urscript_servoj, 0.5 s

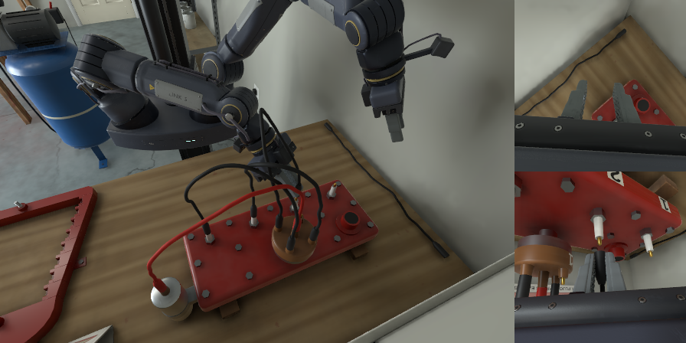R joints -39 74 28 47 -53 42 20, 543 352 156, 41 51 -75, -78 63 0, 13. L joints 46 21 35 68 -55 70 -128, 505 565 279, 24 44 -87, 87 -49 0, 34. Torso joints 501. Base. Camera 884 230 628, -65 7 -76, 11 99 -1
servoj([-0.6727, 1.2947, 0.4974, 0.8232, -0.9247, 0.7367, 0.3416]) # right
rq_move(225) # right
servoj([0.7962, 0.3700, 0.6160, 1.1934, -0.9582, 1.2138, -2.2413]) # left
rq_move(177) # left
set_torso([0.501])
set_base([0.000, 0.000, 0.0000])

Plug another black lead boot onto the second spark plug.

servoj([-0.6718, 1.3042, 0.4960, 0.8189, -0.9220, 0.7407, 0.3374]) # right
rq_move(255) # right
